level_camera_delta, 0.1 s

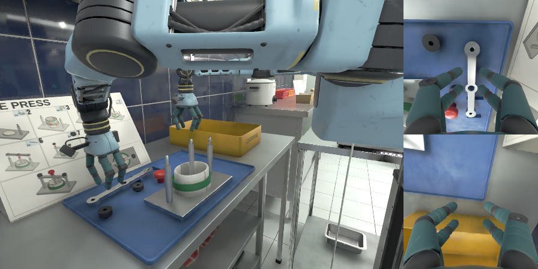R -62 185 839, 0 100 0, -89 0 46, 45, tips 19 -31 131, 19 31 131, -19 31 131, -19 -31 131. L -255 256 520, 5 100 6, -82 1 57, 28, tips 18 22 131, 19 -22 131, -19 -22 131, -19 22 131. Base. Camera 310, -1 25 97, 100 2 0

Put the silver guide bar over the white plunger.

R500500500500500500501t500500500i500501500m500500500r500500500 L499502500500500501501t500500500i500500500m500500500r500500500 B500500500
